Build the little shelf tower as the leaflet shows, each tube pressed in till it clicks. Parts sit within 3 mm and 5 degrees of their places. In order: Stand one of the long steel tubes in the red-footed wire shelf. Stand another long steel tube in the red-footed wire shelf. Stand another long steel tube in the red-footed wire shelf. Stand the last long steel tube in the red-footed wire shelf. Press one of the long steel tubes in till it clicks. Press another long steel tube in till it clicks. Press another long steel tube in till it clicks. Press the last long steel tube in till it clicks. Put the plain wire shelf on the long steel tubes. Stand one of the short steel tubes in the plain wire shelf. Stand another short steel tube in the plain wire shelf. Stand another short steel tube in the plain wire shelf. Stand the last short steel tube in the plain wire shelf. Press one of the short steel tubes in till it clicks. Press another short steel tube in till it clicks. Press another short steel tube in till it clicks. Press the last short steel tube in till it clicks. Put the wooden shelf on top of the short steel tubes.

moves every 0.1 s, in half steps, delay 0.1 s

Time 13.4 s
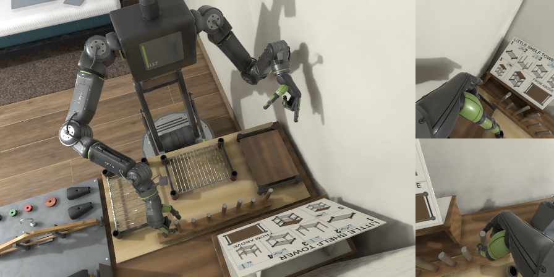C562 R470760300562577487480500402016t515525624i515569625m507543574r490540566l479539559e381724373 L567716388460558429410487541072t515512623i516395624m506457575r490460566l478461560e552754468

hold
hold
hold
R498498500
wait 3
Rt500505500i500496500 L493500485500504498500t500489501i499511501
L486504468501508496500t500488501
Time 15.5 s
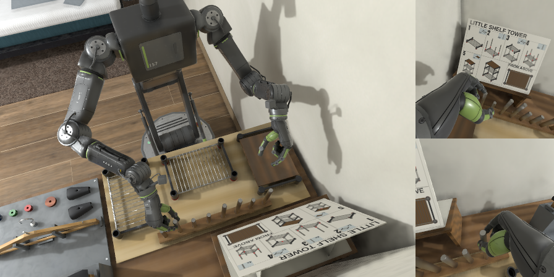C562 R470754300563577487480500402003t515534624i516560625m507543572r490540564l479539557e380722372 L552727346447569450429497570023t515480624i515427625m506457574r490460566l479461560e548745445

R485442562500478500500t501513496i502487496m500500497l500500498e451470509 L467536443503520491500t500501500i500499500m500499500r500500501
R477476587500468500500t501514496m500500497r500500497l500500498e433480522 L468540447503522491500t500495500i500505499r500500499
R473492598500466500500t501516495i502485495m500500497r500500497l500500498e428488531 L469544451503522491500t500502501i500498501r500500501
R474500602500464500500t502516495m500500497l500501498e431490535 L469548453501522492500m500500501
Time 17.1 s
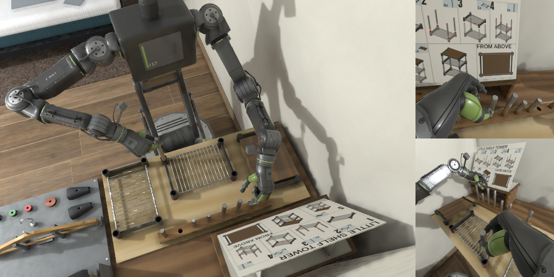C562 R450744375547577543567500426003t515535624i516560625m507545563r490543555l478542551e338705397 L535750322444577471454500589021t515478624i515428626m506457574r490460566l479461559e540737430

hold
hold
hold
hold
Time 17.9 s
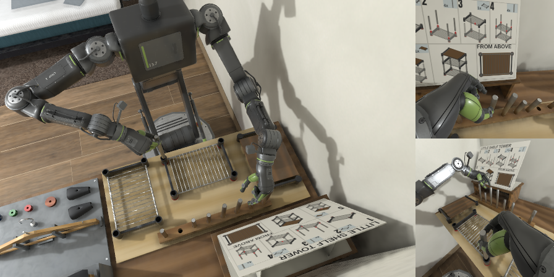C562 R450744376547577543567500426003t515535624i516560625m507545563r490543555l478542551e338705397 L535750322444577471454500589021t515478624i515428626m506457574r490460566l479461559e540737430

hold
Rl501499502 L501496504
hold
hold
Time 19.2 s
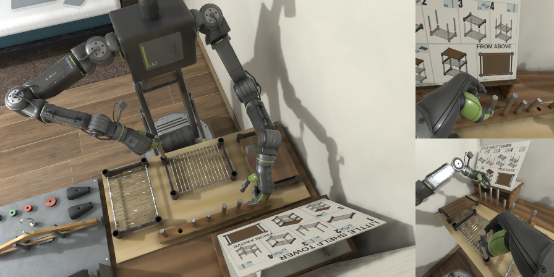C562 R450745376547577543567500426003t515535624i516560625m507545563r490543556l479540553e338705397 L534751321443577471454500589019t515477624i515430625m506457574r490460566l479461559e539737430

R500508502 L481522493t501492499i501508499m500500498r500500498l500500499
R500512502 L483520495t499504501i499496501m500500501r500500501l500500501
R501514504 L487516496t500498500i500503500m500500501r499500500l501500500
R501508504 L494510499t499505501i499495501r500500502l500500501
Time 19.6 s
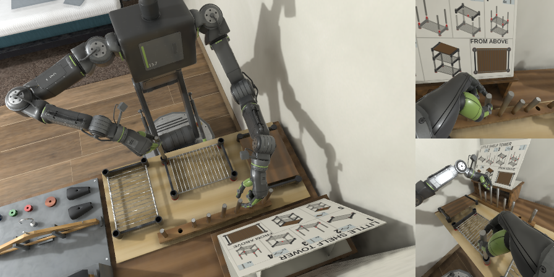C562 R450747376547577543567500426003t515535624i516560625m507545563r490543556l479540553e338706397 L531756319444577471454500589010t516471623i516436624m506457573r490460565l479461559e536738429

Lm500500501r500500501
L500498502
hold
R500500502t502512497i502488496l500499501 Lt500495500i500505500
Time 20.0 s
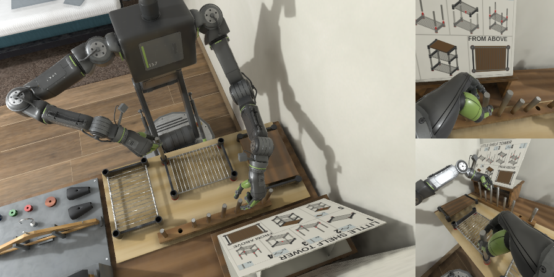C562 R450748376547577543567500426003t515535624i516560625m507545563r490543556l479540553e338706397 L530757318444577471454500589016t515475624i515431625m506457574r490460566l478461560e536738429

R502510502t500504499i500496499
R502520502t500499500i500501500l500501500 Li500505500
R502516502t500497500i500503500l500501500 Lt500496500i500505500
R500502502t500495500i500505500 Lt500497500i500505500
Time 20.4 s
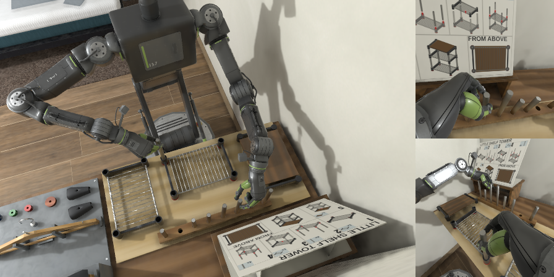C562 R450752376547577543567500426006t515533624i516562625m507545563r490544556l478540553e338708397 L530757318444577471454500589008t515470624i516437626m506457574r490460566l478461560e536738429

R491474496t500487500i500512500m500501503r500498504l501499502 L501496504t500497500i500505500
R485452482t500489500i499509500m500498507r500497506l501498503 Lt500496500i501506500
R498450464500506500500t500493500m499499509r500498507 Lt500497499i500504499
R521460447500514500500m499499507r500499505l500500502e525502469 Lt501492498i502508497m500500497r500500498l501500498
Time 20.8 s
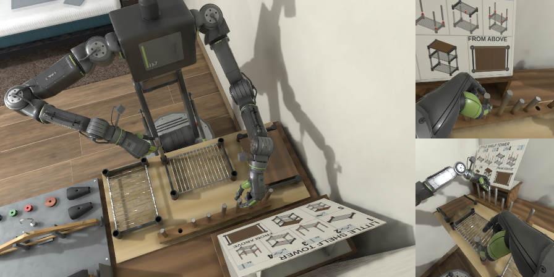C562 R448745372548577543567500426021t515522625i516572625m507544567r490541560l479538555e337705397 L529757318444577471454500589005t515469625i516440626m506457574r490460566l478461560e536738429

R548480437500520500500m499500505r500500504l500500502 Lt501488496i502512495r500500497
R568500429498524500500m500500502r500500502 L502494502m500500497l501499497
R576510427498528500500m500500502r500500502l501500502 L502470502t501487496i501512496m500500497r500500497
R576508427500530500500 L501442506i502512496m500500497r500500497l501500497
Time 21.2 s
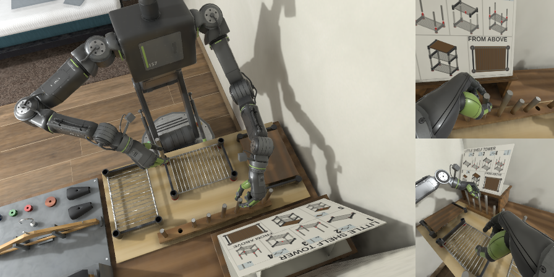C562 R462743355555577533552500415022t515521625i515573625m506543573r490541565l479538558e350711385 L530755318444577471454500589003t515467624i516442625m506456571r490460563l479460557e536737428

R576506427500530500500 L499420518500504500500t502487496i502513496m500500497l500500498
R576504427498532500500l500501501 L498418535500510500500t502486496m500500497r500500497l500500498
R576502427498534500500 L495444564500522500500i502514495m500500497l500500498e539498524
R578502427498534500500 L490474591500532500500t502484495i503516494m500500497r500499497l500499498e545518545
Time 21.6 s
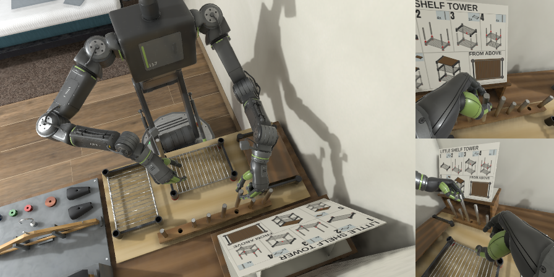C562 R477744340560577522534501406022t515521625i515573625m506543574r490541565l479539559e364717377 L529741323442577474459500591003t515467624i516442626m506456568r490460560l479460554e539735428

R578500427498536500500 L490494605500536500500t502483495m500500497l500499498e542526555
R576500427498538500500 L489500606500536502500m500500497r500499498l500499498e541522558
R576502427498538500500 L487500606502536502500
R573508432498534500500e613500486 L485502606502538502500
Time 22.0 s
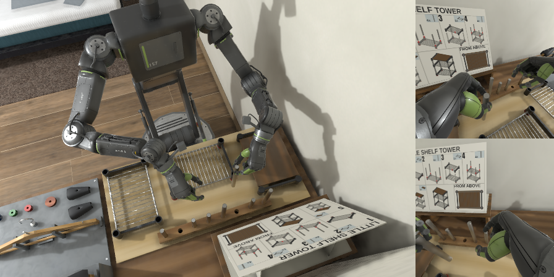C562 R496745321563577503505500400022t515521625i515573625m506543574r490541566l479539560e392721369 L525739349438578492487500599003t515467624i516442626m507456564r490459557l478459552e550741444

R561518455498524500500 L483502607500538502500m500499499r499499499l500499499
R545526478498514500500 L481502607500538502500
R523520492 L478502605500538500500
L478502605500538500500r500498499
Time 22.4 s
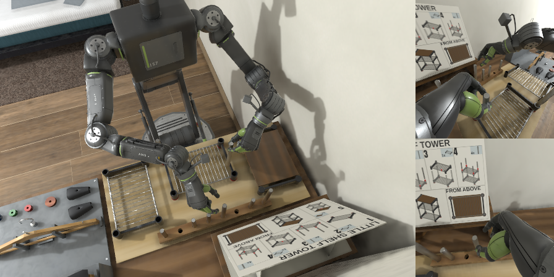C562 R507750314563578495493500400022t515521625i515573625m506543574r490541566l479539560e406721369 L521740372438578509515501599003t515467624i516442626m507455563r490458556l478458551e555745456

L478504604502538502500
L479504597502536502500
L482504580502530500500
L486502559500522500500
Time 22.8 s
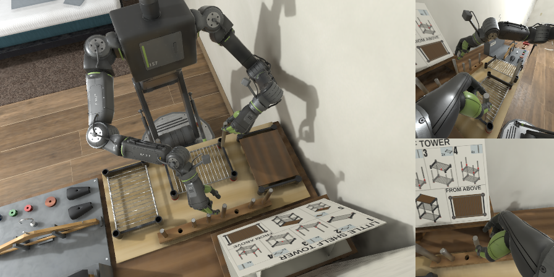C562 R507750314563577495493500400022t515521625i515573625m506543574r490541566l479539560e407721369 L517741393442578524539500592003t515467624i516442626m507455563r490457556l478458551e558747466

L492502534500514502500
hold
L498498500t503486496i502514495
Lt502492497i500509497
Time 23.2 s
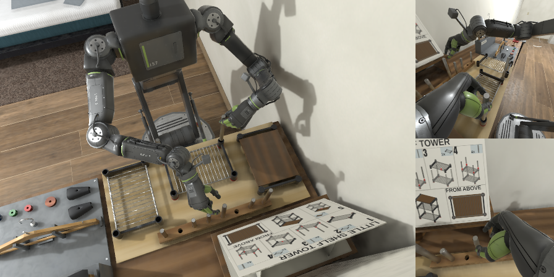C562 R507750314563577495493500400022t515521625i515573625m506543574r490541566l479539560e407721369 L516742397443577528544500590003t515467624i517442626m507455563r490457556l478458551e558748468

hold
Li501509497
R496498503 L496498501
R494496501 L494498501
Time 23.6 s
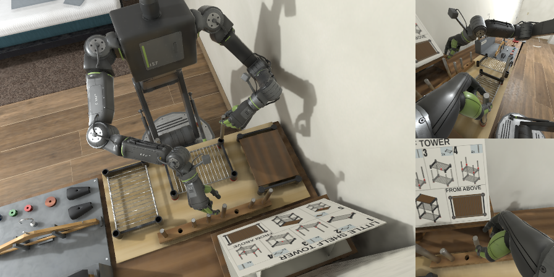C562 R507750314563577495493500400022t515521625i515573625m506543574r490541566l479539560e406722369 L516742397443577528544500590004t516468624i516442626m507455563r490457556l478458551e558748468

hold
L496498501
hold
hold
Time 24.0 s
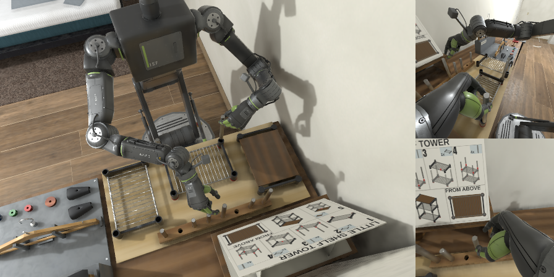C562 R507750314563577495493500400022t515521625i515573625m506543574r490541566l479539560e406721369 L516742397443577528544500590004t516468624i516442626m507455563r490457556l478458551e558748468

Ll501501502
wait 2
Ll501501501
hold
Ll501501501
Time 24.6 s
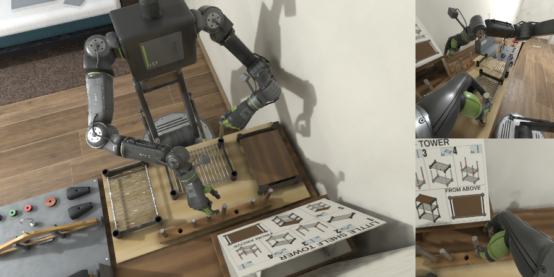C562 R507750314563577495493500400022t515521625i515573625m506543574r490541566l479539560e406721369 L516742397443577528544500590004t516468624i516442626m507455563r490457556l479460553e558748468

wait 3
R502508502t500503500i500498500 L498498500
R508518501t500508499i500493499m500500499r500500499l500500499 L497500496
R513524502t500503500i500498500m500501500r500500501l500499500 L497502494
R514524501t500508498i500492498m500500498r500500499l500500499 L497504494
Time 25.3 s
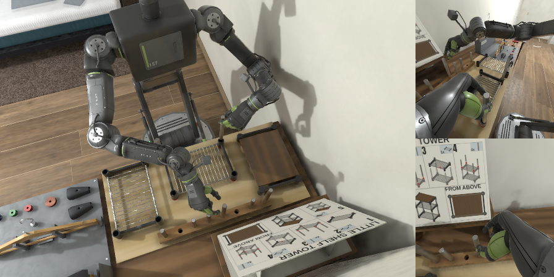C562 R508752314563578495493499400015t515526624i515569625m506543574r490541565l479539559e408723370 L516742397443577528544500590004t516468624i516442626m507455563r490457556l479460553e557748467

R514522501t500498500i500501500m500500501r500500501l500500501 L497506496
R516520499m500500501 L498508498
R514518501 L498510500
R510514500 L498512500
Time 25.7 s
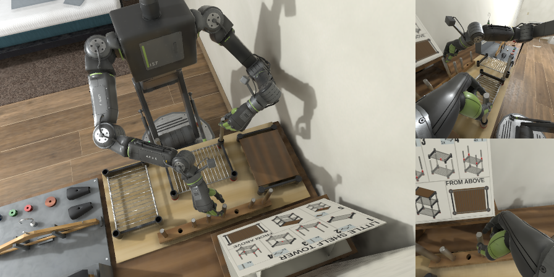C562 R511757314563577495493500400014t515527624i516568625m506543574r490541566l478539560e412725371 L516744396443577528544500590004t516468624i516442626m507455563r490457556l479460553e557748467

R506506501 L498508502
hold
hold
hold
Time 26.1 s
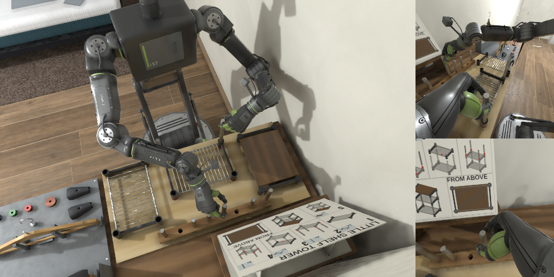C562 R513760314563578495493500400017t515525624i516570625m506543574r490541566l478539560e414725372 L516746396443577528544500590004t516468624i516442626m507455563r490457556l479460553e557749468

Rt500504500i500497500 L496512501t501494498i501506498l500501501
L496522499t500499500i500501500l500501500
L496516501t500502500i500498500l500499500
Rt499503500i499497500 L500500500t500503500i500496500l500499500
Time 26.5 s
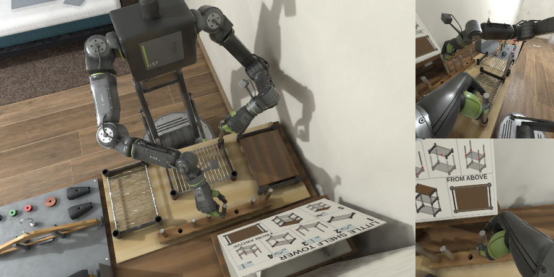C562 R513760314563578495493500400012t515528624i516567625m506543574r490541566l478539560e414725372 L515749395443577528544500590006t516469624i516441626m507455563r490457556l479461553e556750469

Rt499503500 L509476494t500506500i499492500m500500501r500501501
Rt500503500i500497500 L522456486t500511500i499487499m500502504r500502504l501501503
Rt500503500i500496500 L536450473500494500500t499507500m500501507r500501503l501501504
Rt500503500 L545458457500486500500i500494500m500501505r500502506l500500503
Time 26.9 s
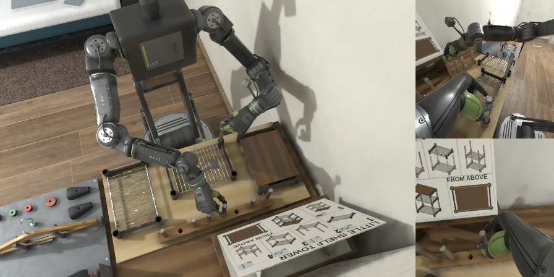C562 R513760314563578495493499400008t515531624i515565625m506543574r490541566l478539560e414725372 L519743393443577527544500590018t516476624i515431625m507456565r490458558l479461555e558746465

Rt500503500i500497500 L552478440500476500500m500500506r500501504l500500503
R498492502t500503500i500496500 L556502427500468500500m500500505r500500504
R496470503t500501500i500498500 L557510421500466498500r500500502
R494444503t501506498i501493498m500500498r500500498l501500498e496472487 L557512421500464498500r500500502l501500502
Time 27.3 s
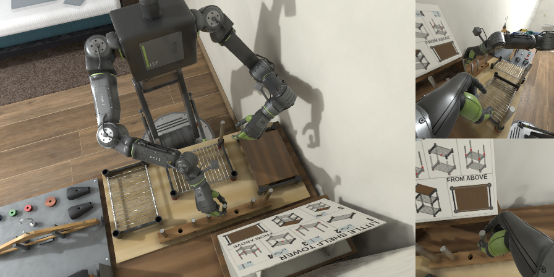C562 R513759314563578495493500400005t515533624i515563625m506543574r490541566l478539560e414725372 L530740381439577518528500596021t515478624i515427626m507457572r490459563l478461558e559742460

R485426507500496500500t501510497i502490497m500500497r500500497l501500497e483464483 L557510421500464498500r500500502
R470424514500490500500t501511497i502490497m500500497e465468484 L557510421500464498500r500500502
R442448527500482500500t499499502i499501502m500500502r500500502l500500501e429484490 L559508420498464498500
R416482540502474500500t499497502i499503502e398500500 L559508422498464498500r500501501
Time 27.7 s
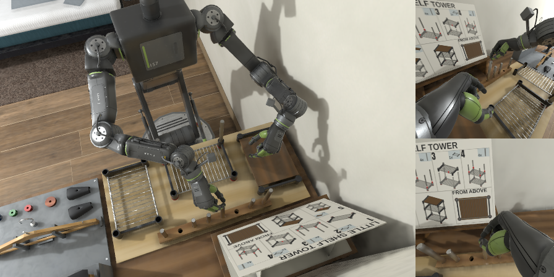C562 R509744316563577498498499400000t516541622i517553623m506543571r490541563l479539557e404718368 L546743360436577500499500600021t515478624i515427626m507457574r490459565l479461560e558738450

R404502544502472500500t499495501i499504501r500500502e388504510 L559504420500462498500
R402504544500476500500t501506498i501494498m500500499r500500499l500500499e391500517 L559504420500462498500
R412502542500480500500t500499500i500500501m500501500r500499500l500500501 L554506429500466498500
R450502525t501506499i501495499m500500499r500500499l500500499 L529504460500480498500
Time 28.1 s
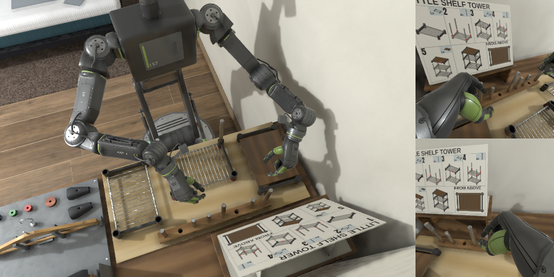C562 R488743325562578509516499401000t515540623i516554624m506543574r490540565l479539559e380719371 L560744342438577483472499596021t515478624i515427626m507457574r490460566l479461560e556731441

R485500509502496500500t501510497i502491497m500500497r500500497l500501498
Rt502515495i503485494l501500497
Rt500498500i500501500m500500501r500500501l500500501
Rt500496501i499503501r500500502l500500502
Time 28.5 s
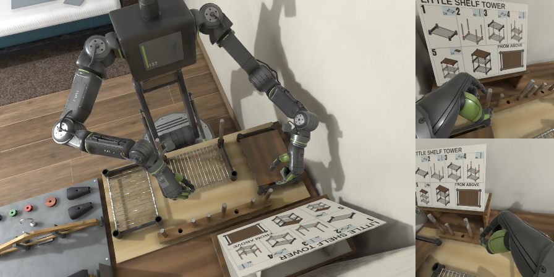C562 R484744326562577512519500402000t516543623i518553624m506544571r490540563l479540557e378719372 L562745339440577479467500594021t515478624i515427626m507457574r490460566l479461560e556730440

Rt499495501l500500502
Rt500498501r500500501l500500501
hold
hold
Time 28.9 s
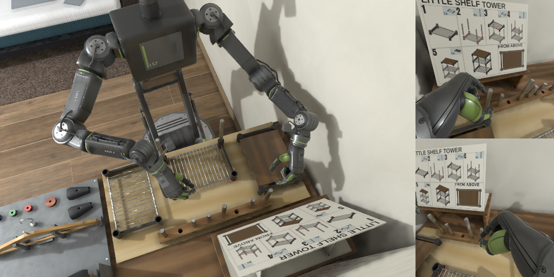C562 R485744326562577512519500402000t515538624i517555625m506544574r490540565l479539559e378718372 L562745339440577479467500594021t515478624i515427626m507457574r490460566l479461560e556730440

hold
R513500492500506498500t500491500i499509500
R529504479500514498500t500483500i499517500
R545506466500518498500
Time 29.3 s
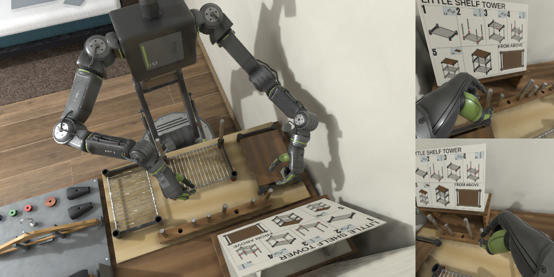C562 R487744325563577510516500401002t515535624i516559625m506544574r490540566l478539559e382720371 L562745339440577479467500594021t515478624i515427626m507457574r490460566l479461560e556730440

R557504455500518498500i499510500
R563508456500516498500i499503500
R563512464500514498500
R547516479
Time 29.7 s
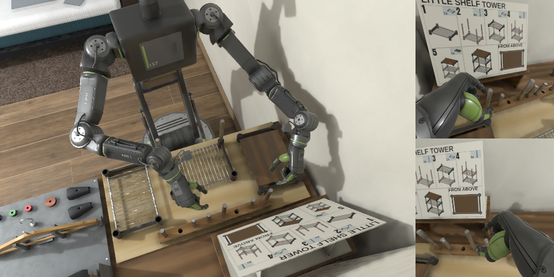C562 R498746316565576504505501400021t515522624i515572625m506544574r490540566l478539559e395721369 L562745339440577479467500594021t515478624i515427626m507457574r490460566l479461560e556730440

R529518493498504498500
R512512500
hold
hold
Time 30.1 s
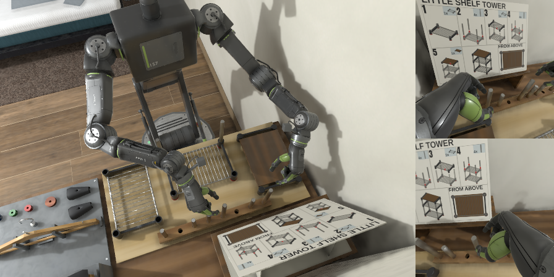C562 R506750313565576500501500400022t515521624i515572625m506544574r490540566l478539559e404723370 L562745339440577479467500594021t515478624i515427626m507457574r490460566l479461560e556730440

hold
hold
hold
hold
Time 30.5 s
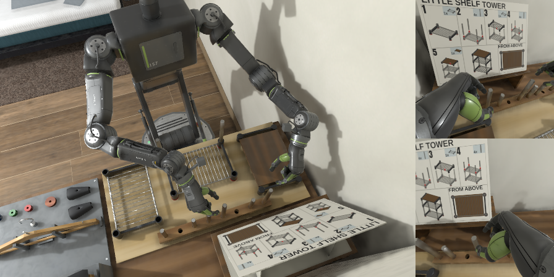C562 R506750313565576500501500400022t515521624i515572625m506544574r490540566l478539559e404723370 L562745339440577479467500594021t515478624i515427626m507457574r490460566l479461560e556730440

hold
R504512501t500503500i500497500
R514524501t500508499i501492499m500500499r500500499l501500499e519504503
R521530502t500504499i500496499m500499500r499500500l501500500
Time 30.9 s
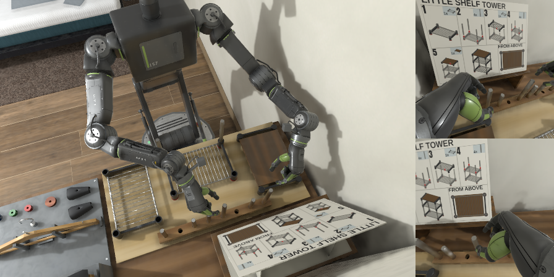C562 R507752313565576500501500400020t515523624i515571626m506544574r490540566l478539559e405724370 L562745339440577479467500594021t515478624i515427626m507457574r490460566l479461560e556730440

R523526502t501510498i501491498m500500498r500500498l500500498
R521528502t500497501i500503501m500500501r500500501l500500501
R519522503i499503501
R511512502i499505501
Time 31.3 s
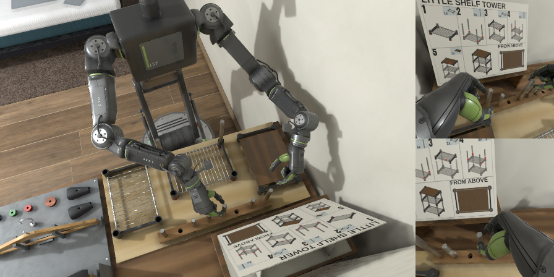C562 R512759314565576501501500400012t516528624i516566625m506543573r490540565l479539559e411726372 L562745339440577479467500594021t515478624i515427626m507457574r490460566l479461560e556730440

hold
hold
hold
Rt500506500i500495500 L498504488500498500500
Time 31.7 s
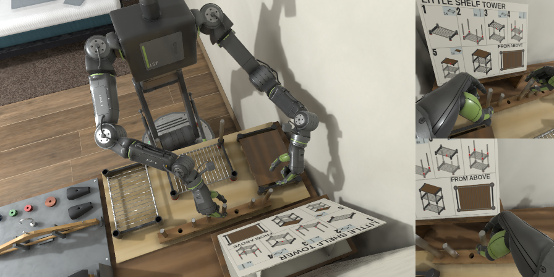C562 R513760314565576500501500400017t515524625i515569625m506543574r490540566l479539560e412726372 L562745339440577479467500594021t515478624i515427626m507457574r490460566l479461560e556730440

L499512474500496500500
Rt500506500i500495500 L511510470500488500500
Rt500505500i500495500 L519506470498482500500
Rt500504500i501495500 L507510481498488500500
